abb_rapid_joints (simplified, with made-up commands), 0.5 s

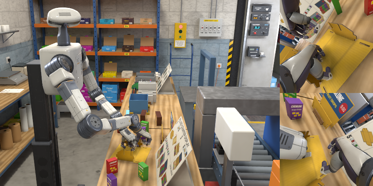R joints 34 27 -68 88 26 -52 33, 505 -56 67, -9 -2 -100, 87 49 -9, 32, tips 15 14 108, 16 79 109, 6 44 74, -10 40 66, -21 39 60. L joints 15 22 -63 90 5 -45 33, 415 12 5, 0 0 -100, -83 56 0, 27, tips 16 -18 106, 16 -76 108, 6 -44 75, -10 -40 66, -22 -39 59. Torso joints 912. Base. Camera 500 -1611 890, -1 96 -29, 100 1 1
T_ROB_R: MoveAbsJ [33.6,27.3,-67.7,88.4,25.9,-52.0,33.1], v10, fine, tool0;
T_ROB_R: g_MoveTo 32.2;
T_ROB_R: Set_thumb [15.2,14.2,108.2];
T_ROB_R: Set_index [15.5,79.2,109.1];
T_ROB_R: Set_middle [6.2,43.7,74.4];
T_ROB_R: Set_ring [-9.9,40.0,66.2];
T_ROB_R: Set_little [-21.5,39.1,59.7];
T_ROB_L: MoveAbsJ [15.0,22.5,-62.6,90.1,4.6,-45.0,32.8], v10, fine, tool0;
T_ROB_L: g_MoveTo 27.2;
T_ROB_L: Set_thumb [15.8,-17.8,106.5];
T_ROB_L: Set_index [16.1,-76.4,107.5];
T_ROB_L: Set_middle [6.0,-43.7,74.6];
T_ROB_L: Set_ring [-9.9,-40.2,65.7];
T_ROB_L: Set_little [-21.5,-39.1,59.3];
Set_torso [912.1];
Set_base [0.0,0.0,0.0];

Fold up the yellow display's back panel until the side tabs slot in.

T_ROB_R: MoveAbsJ [32.8,18.8,-66.6,74.0,21.3,-50.9,37.6], v150, fine, tool0;
T_ROB_R: g_MoveTo 32.3;
T_ROB_R: Set_thumb [15.1,14.3,108.6];
T_ROB_R: Set_index [15.4,79.2,109.0];
T_ROB_R: Set_middle [6.5,43.7,74.7];
T_ROB_R: Set_ring [-10.3,40.1,66.5];
T_ROB_R: Set_little [-21.9,39.1,59.6];
T_ROB_L: MoveAbsJ [14.8,21.1,-62.7,85.6,4.0,-41.7,32.6], v40, fine, tool0;
T_ROB_L: Set_thumb [15.8,-17.9,106.4];
T_ROB_L: Set_index [16.1,-76.1,107.4];
T_ROB_L: Set_middle [6.0,-43.7,74.1];
T_ROB_L: Set_ring [-9.8,-40.4,66.2];
T_ROB_L: Set_little [-21.4,-39.2,59.8];
Set_base [0.1,0.2,0.0];
